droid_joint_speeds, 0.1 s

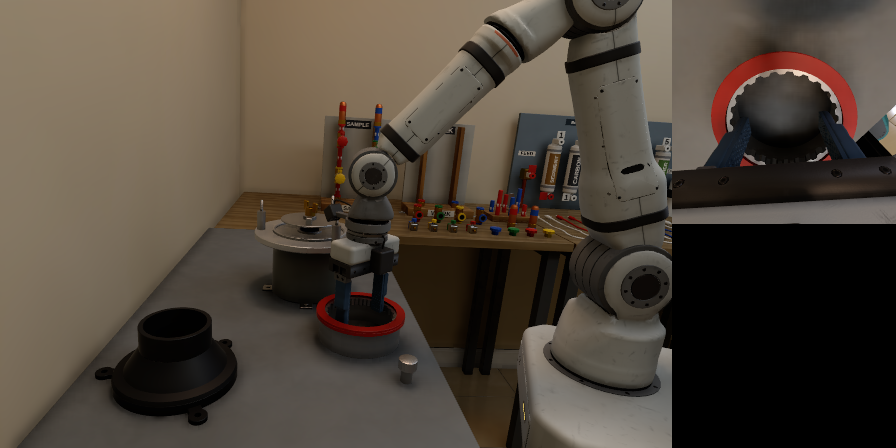R joints -18 12 127 0 41 44, 436 121 868, 0 0 -100, -45 -89 0, 72. Torso joints 393. Camera 268 748 1175, 32 -91 -25, -94 -34 6

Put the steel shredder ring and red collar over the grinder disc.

[-0.01, 0.02, 0.00, 0.00, -0.02, 0.01, 0.35, 0.000]
